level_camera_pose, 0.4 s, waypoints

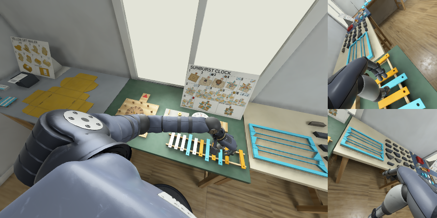R 562 462 -145, 0 100 0, 63 0 78, 96, tips 15 -12 123, 21 106 124, 4 106 125, -13 107 122, -28 104 102. L 308 641 223, 4 100 -1, -96 4 28, 20, tips 15 -30 124, 24 -64 125, 7 -64 126, -10 -40 66, -22 -39 59. Base. Head 39 52. Camera 704, 0 78 62, 100 0 0
R641616214500600500563500578096t500500500i500500500m500500500r500500500l500500500 L577660306504600499404504528020t500500500i500500500m500500500r500500500l500500500 B500500500 E500500

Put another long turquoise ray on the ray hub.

R640615214 L578670305505600499404505529019l500499499
